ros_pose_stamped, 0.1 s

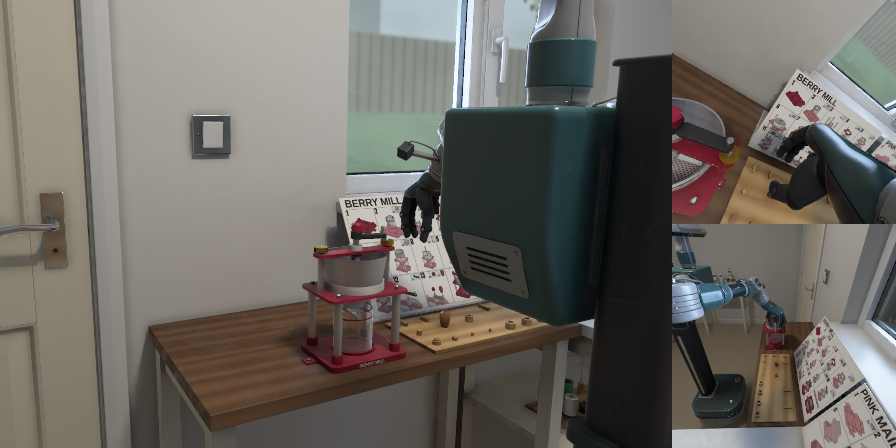R 501 -157 225, 1 3 -100, 99 -14 0, 34, tips 15 22 124, 24 71 126, 6 71 125, -10 40 66, -21 39 60. Base. Camera -410 549 445, 86 -49 -18, -49 -87 2
pose: {position: {x: 0.5010, y: -0.1567, z: 0.2252}, orientation: {x: -0.755, y: -0.656, z: -0.012, w: 0.010}}
gripper: {position: 0.0342}
thumb: {thumb_x: 0.0148, thumb_y: 0.0221, thumb_z: 0.1245}
index: {index_x: 0.0240, index_y: 0.0712, index_z: 0.1258}
middle: {middle_x: 0.0059, middle_y: 0.0713, middle_z: 0.1253}
ring: {ring_x: -0.0096, ring_y: 0.0398, ring_z: 0.0659}
little: {little_x: -0.0210, little_y: 0.0388, little_z: 0.0596}
base: {forward: 0.0000, left: 0.0000, turn_left: 0.000}

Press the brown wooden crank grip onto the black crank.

pose: {position: {x: 0.5038, y: -0.2022, z: 0.1971}, orientation: {x: -0.752, y: -0.659, z: -0.007, w: 0.005}}
thumb: {thumb_x: 0.0149, thumb_y: 0.0222, thumb_z: 0.1245}
index: {index_x: 0.0241, index_y: 0.0712, index_z: 0.1260}
ring: {ring_x: -0.0097, ring_y: 0.0405, ring_z: 0.0650}
little: {little_x: -0.0212, little_y: 0.0393, little_z: 0.0593}
